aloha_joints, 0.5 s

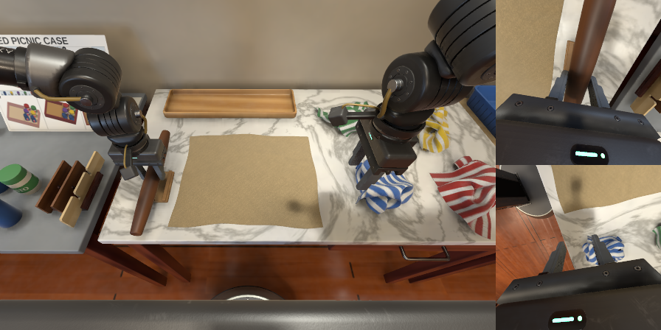R joints 122 35 -109 139 -70 18 -77, 378 -225 1012, 0 0 -100, 100 -1 0, 49. L joints 106 35 -121 119 -65 1 -10, 455 256 883, 0 0 -100, 0 100 0, 38. Torso joints 707. Base. Head 0 54. Camera 123 0 1393, 58 0 -81, 0 -100 0
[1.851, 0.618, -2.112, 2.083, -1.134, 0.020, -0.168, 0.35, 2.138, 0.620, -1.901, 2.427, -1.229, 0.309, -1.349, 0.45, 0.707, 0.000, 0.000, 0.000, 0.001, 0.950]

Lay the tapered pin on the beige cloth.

[1.892, 0.622, -2.092, 2.097, -1.159, 0.064, -0.155, 0.29, 2.138, 0.620, -1.901, 2.428, -1.228, 0.309, -1.348, 0.45, 0.707, 0.000, 0.000, -0.001, 0.004, 0.950]
